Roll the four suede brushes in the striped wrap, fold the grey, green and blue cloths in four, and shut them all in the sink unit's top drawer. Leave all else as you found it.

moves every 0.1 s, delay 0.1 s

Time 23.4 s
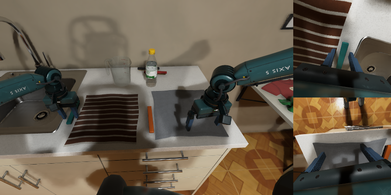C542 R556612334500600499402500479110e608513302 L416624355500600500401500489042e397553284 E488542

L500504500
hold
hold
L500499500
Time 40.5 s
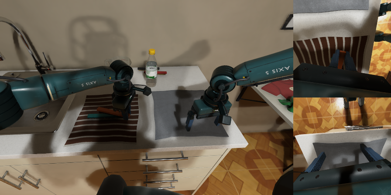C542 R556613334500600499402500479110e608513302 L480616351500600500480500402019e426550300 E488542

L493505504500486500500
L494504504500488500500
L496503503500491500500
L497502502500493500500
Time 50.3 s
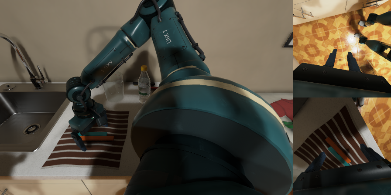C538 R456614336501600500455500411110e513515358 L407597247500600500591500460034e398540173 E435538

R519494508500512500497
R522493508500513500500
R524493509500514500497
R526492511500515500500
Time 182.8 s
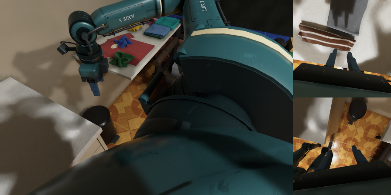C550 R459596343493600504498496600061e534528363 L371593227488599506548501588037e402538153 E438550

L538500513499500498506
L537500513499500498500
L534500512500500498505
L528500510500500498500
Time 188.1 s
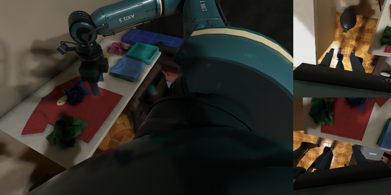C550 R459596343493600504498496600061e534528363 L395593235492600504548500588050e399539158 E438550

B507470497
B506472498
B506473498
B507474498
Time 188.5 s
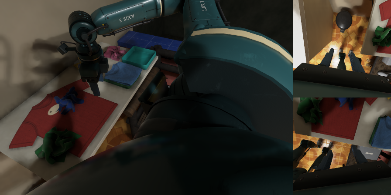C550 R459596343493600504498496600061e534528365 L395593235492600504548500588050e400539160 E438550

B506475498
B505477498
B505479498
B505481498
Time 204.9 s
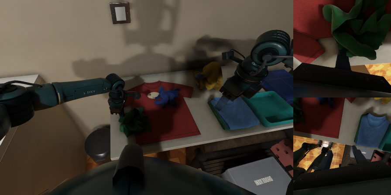C548 R570596330499600508582496556061e628529279 L470647354500600500486500401000e422565303 E495548

L497492500
L497492500
L497494500
L498495500
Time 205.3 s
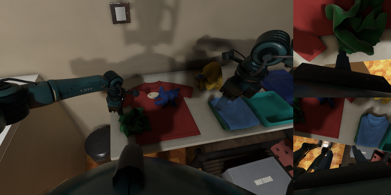C548 R570596330499600508582496556061e628529279 L469644354500600501486501401000e420563303 E495548

L499496500
L499498500
hold
hold
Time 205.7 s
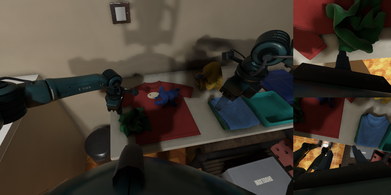C548 R570596330499600508582496556061e628529279 L469643354500600500486500401000e420562303 E495548

hold
L501500498500500500510
L502500496500500500525
L502500495e499496501
L502500495500500500527
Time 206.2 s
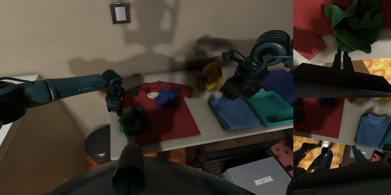C548 R570596330499600508582496556061e628529279 L470643352500600501486501401022e419562303 E495548

L503500495
L502501495
L501501496
L501502498
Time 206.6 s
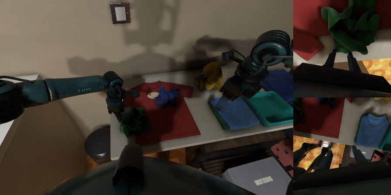C548 R570596330499600508582496556061e628529279 L470643350500600501486501401035e419561303 E495548

L501504499
L501506500
L500507500
L500508500
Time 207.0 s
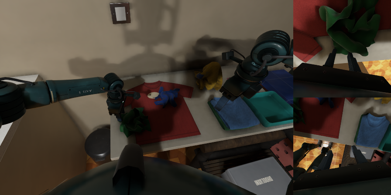C548 R570596330499600508582496556061e628529279 L470646350500600500486500401035e419563303 E495548

L501508500
L501508500
L500507500
L500505500
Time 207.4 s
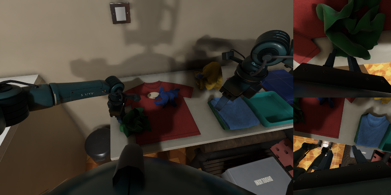C548 R570596330499600508582496556061e628529279 L471648350500600500486500401035e421564303 E495548

hold
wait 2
L500503500500499500493
hold
hold
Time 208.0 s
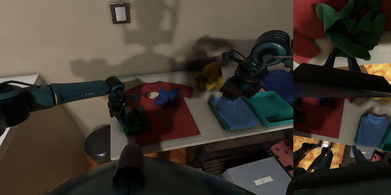C548 R570596330499600508582496556061e628529279 L471648350500600500486500401029e421565303 E495548

L499502500
L499502500500500501493
hold
L499503500500500500500
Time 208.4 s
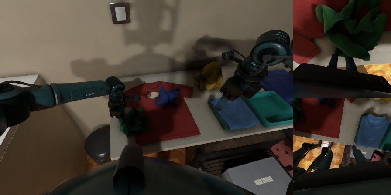C548 R570596330499600508582496556061e628529279 L471648350500600500486500401022e421564303 E495548

hold
hold
L499502500500500500494
hold
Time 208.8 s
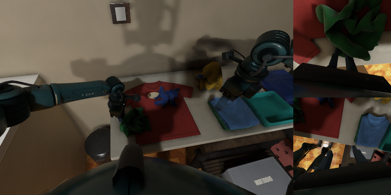C548 R570596330499600508582496556061e628529279 L471648350500600500486500401016e421564303 E495548

hold
hold
L499503500500500501494
hold
hold
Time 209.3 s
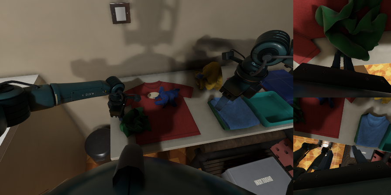C548 R570596330499600508582496556061e628529279 L471648350500600500486500401010e421564303 E495548

hold
L499502499500500500497
L499502499500500500497
hold
L499503500499500500497
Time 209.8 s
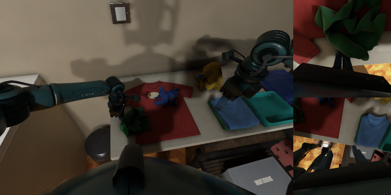C548 R570596330499600508582496556061e628529279 L471648350500600501486501401005e421564303 E495548

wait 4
L500503499500500500504
hold
hold
hold
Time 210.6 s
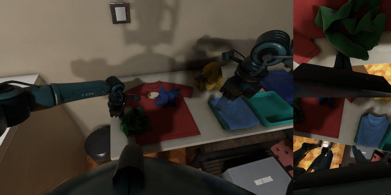C548 R570596330499600508582496556061e628529279 L471648350500600500486500401002e421565303 E495548

hold
L497501501500498500500
L494499503500496500500
L491497504500494501500
L490495505500493501500
L490494506500493500500
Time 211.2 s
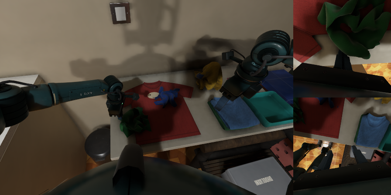C548 R570596330499600508582496556061e628529279 L468647352500600500494500400002e420564302 E495548

L490494506500492500500
L490494506500491500500
L490494506500491500500
L488492506500490500500
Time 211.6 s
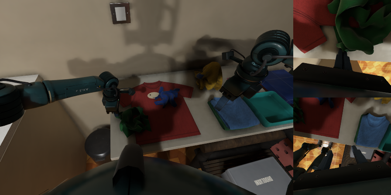C548 R570596330499600508582496556061e628529279 L464645354500600500506500400002e417562302 E495548

L487491506500488500500
L487491506500487500500
L487491507500487500500
L487490507500486500500
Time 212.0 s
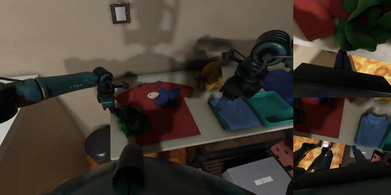C548 R570596330499600508582496556061e628529279 L457640357500600500526500403002e414560301 E495548

L487491506500486500500
L488492505500488500500
L490492505500489500500
L492493504500491500500
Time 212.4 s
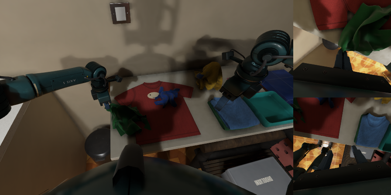C548 R570596330499600508582496556061e628529279 L452636359500600500544500410002e412559301 E495548

L494495503500493500500
hold
hold
hold
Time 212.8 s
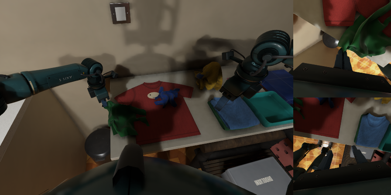C548 R570596330499600508582496556061e628529279 L450635360500600500550500413002e411558301 E495548

hold
hold
L502492498
L504483497500499500500
L506476496
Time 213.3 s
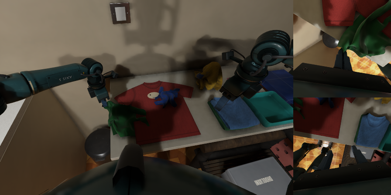C548 R570596330499600508582496556061e628529279 L451633360500600500550500413002e410556300 E495548

L509471495
L509468494500499500500
L509465494
L509463493500499500500
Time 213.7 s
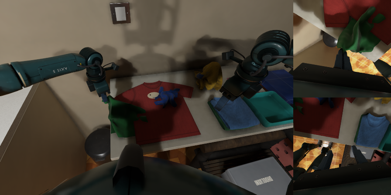C548 R570596330499600508582496556061e628529279 L455619357500600501551500414002e408550300 E495548

L509462492499499501500
L508463491499499501500
L507464491500499500500
L505464490500498500500
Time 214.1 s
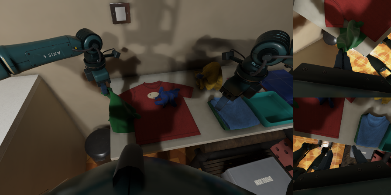C548 R570596330499600508582496556061e628529279 L459603354499600500552501415002e407542300 E495548

L504465489
L504464488500499500500
L505463487
L505462486499498500500
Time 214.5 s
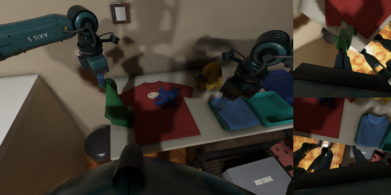C548 R570596330499600508582496556061e628529279 L461586349500600501554501416002e405534299 E495548

L504462486e498479496
L504463486500499500500
L505462486500499500500
L505464487499498500500
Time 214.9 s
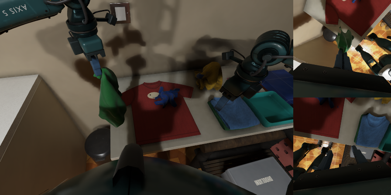C548 R570596330499600508582496556061e628529279 L463569342500600501556501417002e404526297 E495548

L505465487499498500500
L504465487500498500500e502474493
L503465487500497500500e502465489
L502464487500496500500e503466488
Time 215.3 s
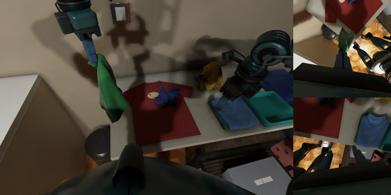C548 R570596330499600508582496556061e628529279 L465551336500600500559500419002e406514294 E495548

L502464487500496500500e504469488
L501466488500497500500e504472487
L501470490500497500500e505474487
L501475492e505478488
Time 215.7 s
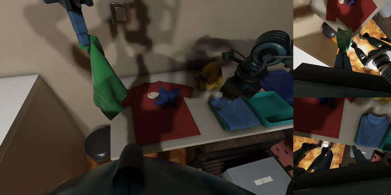C548 R570596330499600508582496556061e628529279 L466536331500600500563500422002e407502289 E495548

L501482493499498500500e504485492
L500490496
hold
hold
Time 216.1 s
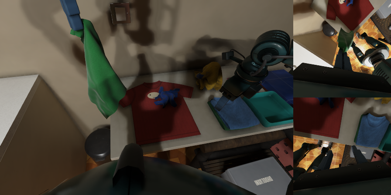C548 R570596330499600508582496556061e628529279 L466531329500600500564500423002e408498287 E495548

hold
hold
E508491
E523472
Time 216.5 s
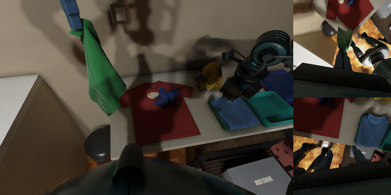C547 R571597330499600508583496556061e629529278 L467532329500600500564500423002e409498287 E495547

E538455
E540452
hold
hold
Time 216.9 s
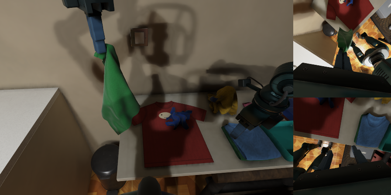C537 R584600317500600508590496543061e634532257 L481535332500600500551500414002e418501299 E504537

hold
hold
hold
hold
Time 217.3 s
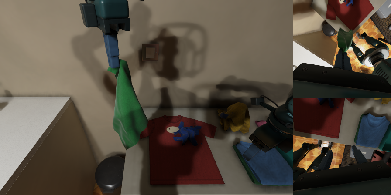C536 R586600315500600508591496541061e634533255 L483535332500600500550500413002e419501300 E505536

hold
hold
hold
hold
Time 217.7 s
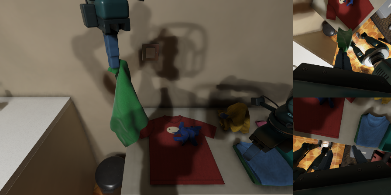C536 R586600315500600508591496541061e634533255 L483535332500600500550500413002e419501300 E505536

hold
hold
hold
hold
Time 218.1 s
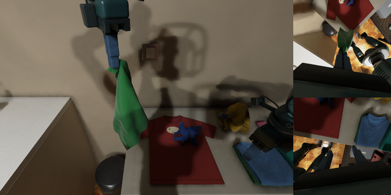C536 R586600315500600508591496541061e634533255 L483535332500600500550500413002e419501300 E505536

hold
hold
hold
hold
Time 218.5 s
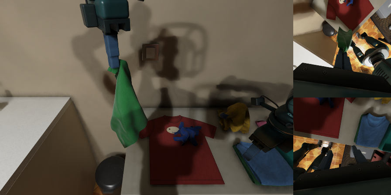C536 R586600315500600508591496541061e634533255 L483535332500600500550500413002e419501300 E505536

hold
hold
hold
hold
